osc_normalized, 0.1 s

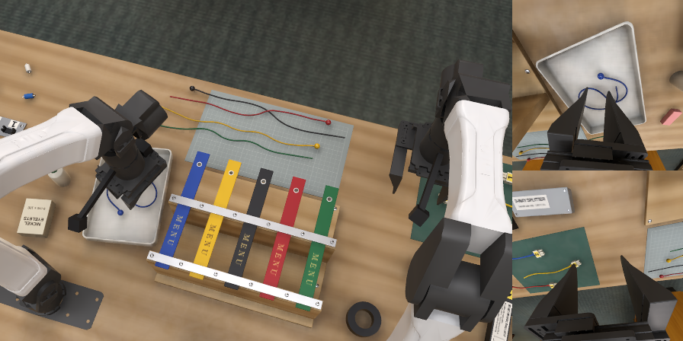R 396 -296 116, 1 -2 -100, 0 100 -2, 75. L 264 221 39, 3 -1 -100, 38 93 1, 32. Camera 22 -105 917, 39 11 -92, 28 -96 1

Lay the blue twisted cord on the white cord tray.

[0.000, 0.000, 0.000, 0.000, 0.000, 0.000, -1.00, 0.046, 0.015, 0.137, -0.019, -0.038, 0.001, 0.14]
